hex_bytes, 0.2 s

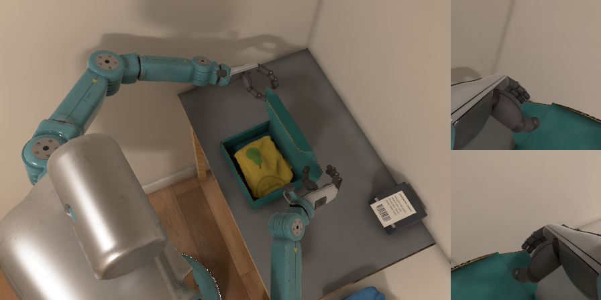R 261 1047 441, 3 42 91, 100 0 -4, 45, tips 15 16 124, 21 76 125, 4 77 125. L 134 1045 706, 73 42 -54, -59 0 -81, 45, tips 15 -17 124, 21 -77 125, 4 -76 125. Base. Camera 1254, 0 90 43, 100 0 0

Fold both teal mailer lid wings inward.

80E7EE81D80080080087D80080080080080080080080080080E817826800800800892800800800800800800800800800800800800
